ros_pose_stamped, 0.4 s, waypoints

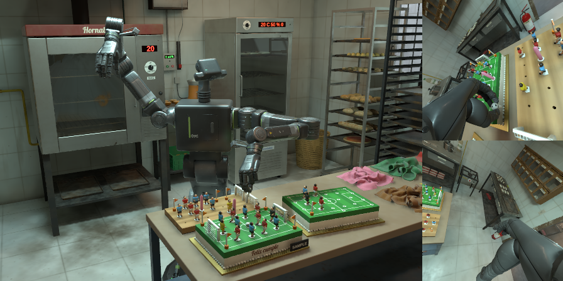R 376 -334 591, 0 0 -100, 100 0 0, 96, tips 15 -12 123, 21 106 124, 4 106 125, -13 107 122, -28 104 102. L 478 245 136, 7 16 -98, -92 40 0, 9, tips 15 -34 124, 24 -59 125, 6 -58 125, -10 -42 58, -21 -40 53. Base. Camera 1995 283 756, -96 -12 -26, -12 99 -1
right_pose: {position: {x: 0.3761, y: -0.3337, z: 0.5908}, orientation: {x: 0.708, y: 0.707, z: -0.001, w: 0.000}}
right_gripper: {position: 0.0960}
right_thumb: {thumb_x: 0.0149, thumb_y: -0.0120, thumb_z: 0.1231}
right_index: {index_x: 0.0211, index_y: 0.1056, index_z: 0.1242}
right_middle: {middle_x: 0.0039, middle_y: 0.1063, middle_z: 0.1253}
right_ring: {ring_x: -0.0125, ring_y: 0.1067, ring_z: 0.1216}
right_little: {little_x: -0.0282, little_y: 0.1043, little_z: 0.1022}
left_pose: {position: {x: 0.4785, y: 0.2452, z: 0.1361}, orientation: {x: -0.547, y: 0.832, z: 0.047, w: 0.074}}
left_gripper: {position: 0.0094}
left_thumb: {thumb_x: 0.0150, thumb_y: -0.0341, thumb_z: 0.1239}
left_index: {index_x: 0.0236, index_y: -0.0587, index_z: 0.1249}
left_middle: {middle_x: 0.0061, middle_y: -0.0584, middle_z: 0.1253}
left_ring: {ring_x: -0.0103, ring_y: -0.0419, ring_z: 0.0584}
left_little: {little_x: -0.0215, little_y: -0.0405, little_z: 0.0531}
base: {forward: 0.0000, left: 0.0000, turn_left: 0.000}

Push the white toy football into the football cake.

right_pose: {position: {x: 0.3758, y: -0.3337, z: 0.5909}, orientation: {x: 0.708, y: 0.706, z: -0.001, w: 0.001}}
left_pose: {position: {x: 0.4559, y: 0.3643, z: 0.1457}, orientation: {x: -0.457, y: 0.885, z: 0.037, w: 0.077}}
left_gripper: {position: 0.0000}
left_thumb: {thumb_x: 0.0148, thumb_y: -0.0402, thumb_z: 0.1221}
left_index: {index_x: 0.0228, index_y: -0.0558, index_z: 0.1240}
left_middle: {middle_x: 0.0061, middle_y: -0.0552, middle_z: 0.1234}
left_ring: {ring_x: -0.0103, ring_y: -0.0419, ring_z: 0.0574}
left_little: {little_x: -0.0213, little_y: -0.0410, little_z: 0.0526}
